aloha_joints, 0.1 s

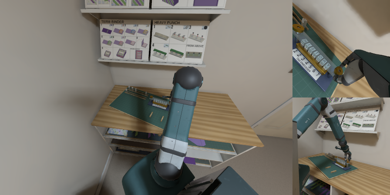R joints 46 30 114 -1 0, 454 -388 98, 0 0 -100, 69 -72 0, 15, tips 17 28 124, 14 72 125, 6 44 70. Torso joints 663. Base. Head -30 44. Camera 12 132 770, 63 -36 -69, -50 -87 0
[0.805, 0.525, 1.991, -0.016, 0.005, 0.16, 0.017, 0.028, 0.124, 0.014, 0.072, 0.125, 0.006, 0.044, 0.070, 0.663, 0.000, 0.000, 0.000, -0.518, 0.759]

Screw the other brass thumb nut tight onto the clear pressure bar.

[0.805, 0.525, 1.990, -0.015, 0.006, 0.16, 0.005, 0.029, 0.124, 0.025, 0.071, 0.125, 0.006, 0.044, 0.070, 0.663, 0.000, 0.000, 0.000, -0.518, 0.759]
